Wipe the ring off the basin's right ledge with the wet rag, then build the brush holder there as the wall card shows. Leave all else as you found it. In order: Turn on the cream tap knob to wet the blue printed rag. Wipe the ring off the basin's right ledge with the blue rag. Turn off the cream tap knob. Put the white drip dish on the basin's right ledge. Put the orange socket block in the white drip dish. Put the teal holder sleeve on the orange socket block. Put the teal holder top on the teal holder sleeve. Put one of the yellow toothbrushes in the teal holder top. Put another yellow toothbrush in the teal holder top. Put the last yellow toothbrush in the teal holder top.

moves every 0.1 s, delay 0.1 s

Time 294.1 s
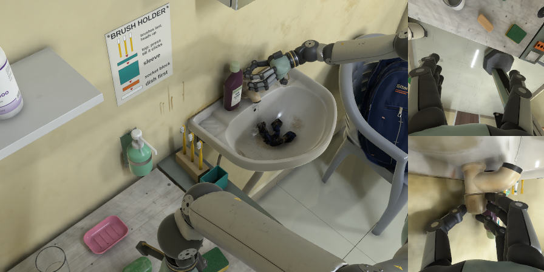C548 R538768554410531470531499405035t500475644i523525647m500527647r477504645e649705522 L488726344501600500551499586126t500576645i523426647m500426647r477426647e544628298

R493498495501495500500i500491497m500492498
hold
Rt500512497r500498500
hold
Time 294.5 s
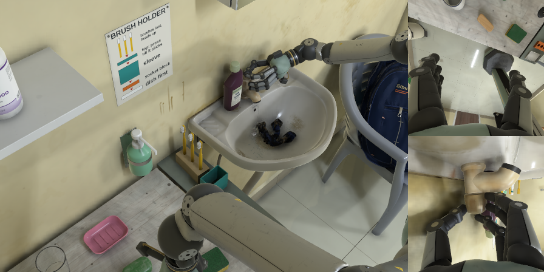C548 R539768554410531468534499406034t500474644i523524647m500526646r477503644e648706521 L488726343501600501551499586126t500576645i523426647m500426647r477426647e544628298

Rt500514496i500490497m500492498r500498499
hold
Rt500515495i500489497m500491498r500498499
hold
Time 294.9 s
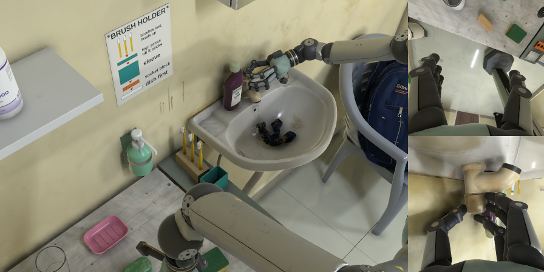C548 R539768554410531468534500406033t500475644i523524647m500526647r477500644e648706521 L488726343501600501551499586126t500576645i523426647m500426647r477426647e544628298

Rt500517494i500488497m500490498r500499499
hold
Rt500518493i500487496m500489497r500499499
hold
